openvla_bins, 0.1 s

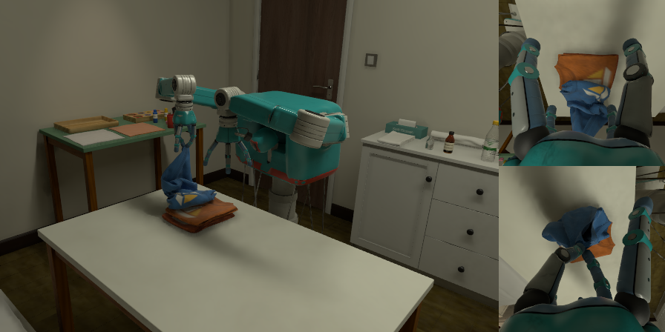R -235 -80 1450, -4 94 33, 97 12 -21, 0, tips 0 -4 124, 83 0 119, 0 9 124, -75 0 122. L -72 -10 1314, -3 94 33, 7 33 -94, 126, tips 0 72 124, 73 0 123, 0 -73 123, -73 0 123. Base. Camera 655, 3 -94 -33

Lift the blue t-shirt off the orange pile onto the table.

128 128 128 128 128 128 0 128 128 128 128 128 128 128 128 128 128 128 128 128 128 128 128 128 128 255 128 128 128 128 128 128 128 128 128 128 128 128 128 128 128
